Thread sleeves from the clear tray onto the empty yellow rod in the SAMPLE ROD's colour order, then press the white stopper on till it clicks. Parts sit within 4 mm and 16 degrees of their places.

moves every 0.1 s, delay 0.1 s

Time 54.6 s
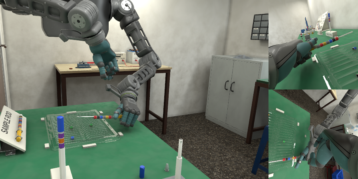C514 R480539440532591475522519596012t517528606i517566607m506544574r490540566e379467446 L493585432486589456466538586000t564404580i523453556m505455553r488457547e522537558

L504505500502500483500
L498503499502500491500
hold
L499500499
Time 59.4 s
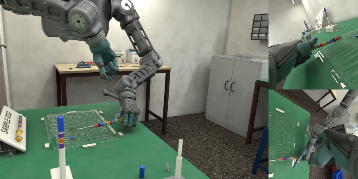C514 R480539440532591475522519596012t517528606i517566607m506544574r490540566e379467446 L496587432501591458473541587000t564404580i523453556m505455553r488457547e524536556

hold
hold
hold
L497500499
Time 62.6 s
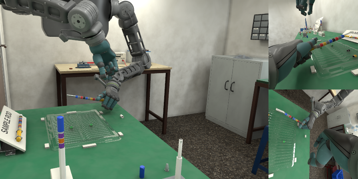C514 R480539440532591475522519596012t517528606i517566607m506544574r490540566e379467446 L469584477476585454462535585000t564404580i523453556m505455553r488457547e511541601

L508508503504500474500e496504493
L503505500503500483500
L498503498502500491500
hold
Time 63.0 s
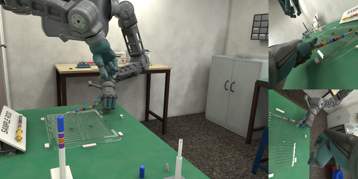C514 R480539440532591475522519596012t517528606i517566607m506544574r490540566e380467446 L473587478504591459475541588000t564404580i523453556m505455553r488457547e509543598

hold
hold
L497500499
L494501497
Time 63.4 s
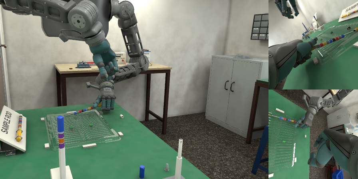C514 R480539440532591475522519596012t517528606i517566607m506544574r490540566e379467446 L472587478505591459475541588000t564404580i523453556m505455553r488457547e509543597

L493501497
L496501498
L496501498
L496500498
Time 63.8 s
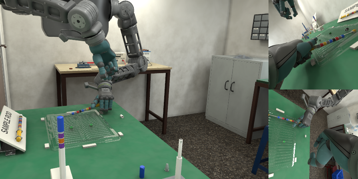C514 R480539440532591475522519596012t517528606i517566607m506544574r490540566e379467446 L470588477505591459475540588000t564404580i523453556m505455553r488457547e507544596

L495499497
L495499497
L495500498
L494500499
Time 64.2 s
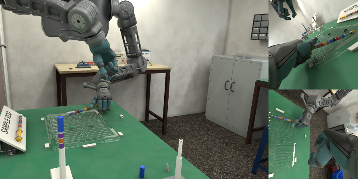C514 R480539440532591475522519596012t517528606i517566607m506544574r490540566e379467446 L468587476505591459475541588000t564404580i523453556m505455553r488457547e505545595

L493499498
L492498497500500502500
L491496496498500511500
L491493497496500522500
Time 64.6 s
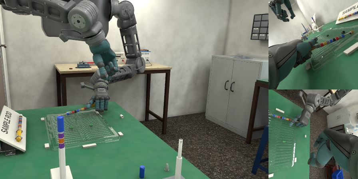C514 R480539440532591475522519596012t517528606i517566607m506544574r490540566e379467446 L465587475503591459474540588000t564404580i523453556m505455553r488457547e503545594

L492491497495500530500e510496507
L494488495495501534500
L496486493494502536500
L498485492494502535500
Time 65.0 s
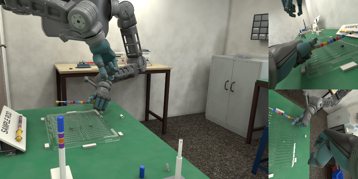C514 R480539440532591475522519596012t517528606i517566607m506544574r490540566e379467446 L460582472465581452459532585000t564404580i523453556m505455553r488457547e508543597

L502489493495502526500
L506493492497502515500
L509499492499501503500
L512503492501499493500
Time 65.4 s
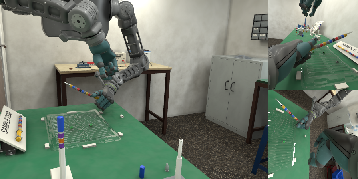C514 R480539440532591475522519596012t517528606i517566607m506544574r490540566e379467446 L461578469441563449452523584000t564404580i523453556m505455553r488457547e512542596

L514509494504498480500e506500489
L516512495506497470500e505501486
L517513497506498464500e501502485
L515512498505499464500e498503486
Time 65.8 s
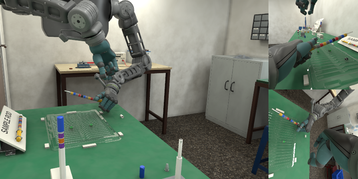C514 R480539440532591475522519596012t517528606i517566607m506544574r490540566e379467446 L468582467465580452458532585000t564404580i523453556m505455553r488457547e513543591

L512510500504499469500e496503488
L509507501503500475500
L503505500503500483500
L498503499503500491500
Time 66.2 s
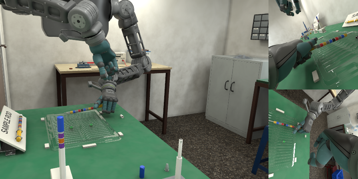C514 R480539440532591475522519596012t517528606i517566607m506544574r490540566e379467446 L474587467501591458473541587000t564404580i523453556m505455553r488457547e512544587

hold
L499500499500500499500
hold
hold
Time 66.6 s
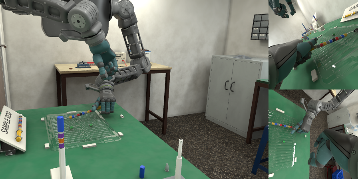C514 R480539440532591475522519596012t517528606i517566607m506544574r490540566e380467446 L473587467506591459475541588000t564404580i523453556m505455553r488457547e511544586

L497501499
L495502498
L494502498
L495502498
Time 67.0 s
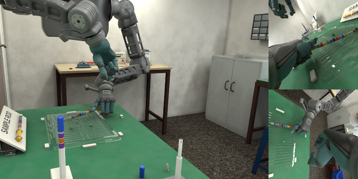C514 R480539440532591475522519596012t517528606i517566607m506544574r490540566e379467446 L472588466505591459475541588000t564404580i523453556m505455553r488457547e509545586

L496501498
L496500498
L496499498
L495499497
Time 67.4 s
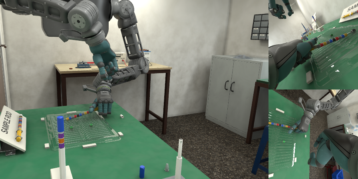C514 R480539440532591475522519596012t517528606i517566607m506544574r490540566e379467446 L470588465505591459475541588000t564404580i523453556m505455553r488457547e508545585

L495499498
L494500498
L493499498
L492498496500500502500
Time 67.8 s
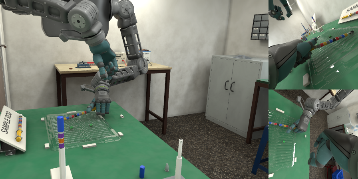C514 R480539440532591475522519596012t517528606i517566607m506544574r490540566e379467446 L468588464505591459475541588000t564404580i523453556m505455553r488457547e506546583

L492496496499500509500
L492495497497500517500
L492493499496500523500e505498508
L492492500496500525500e506498508
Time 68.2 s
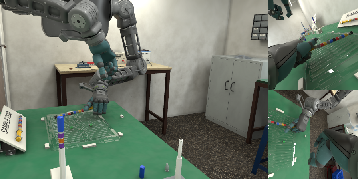C514 R480539440532591475522519596012t517528606i517566607m506544574r490540566e380467446 L464586463491590457469539587000t564404580i523453556m505455553r488457547e506546585

R500500501500501500500 L497489499497500517500e508498505
R501501503501503500500 L504486498499500509500
R503502508503507501500 L518483494500501507500
R506504514505513502500 L532483491501502510500
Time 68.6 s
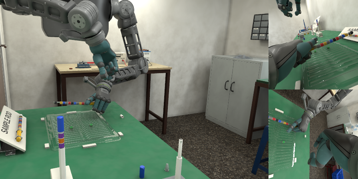C514 R481539441531592475525518595012t517528606i517566607m506544574r490540566e379467446 L463581462472584453461534585000t564404580i523453556m505455553r488457547e511544586

R511507521506518503500 L546487488501503513500
R512510526508522503500 L553490486500503516500
R512513529509524503500 L556494485500503517500
R511517530510526503500 L555497485500503517500e551463486
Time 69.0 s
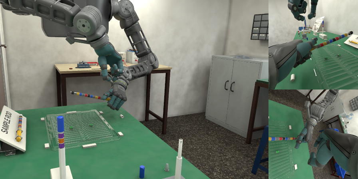C514 R484542450520595477549511587012t517528606i517566607m506544574r490540566e382465447 L481576457454577455458526587000t564404580i523453556m505455553r488457547e530535583

R512523531510527503500 L554499486501503517500e549458481
R513528530510527502500 L552500487501503516500
R512536530510525501500 L542500489501502512500
R509543526510523501500 L529501493500501508500
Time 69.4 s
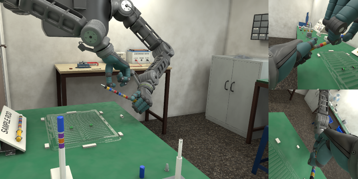C514 R489553463508599486577503564012t517528606i517566607m506544574r490540566e390463448 L503574452437564457456516588000t564404580i523453556m505455553r488457547e548518575

R506545520507517501500 L514501497500501505500
R503541512505510500500
R502531506502505500500
R500521501
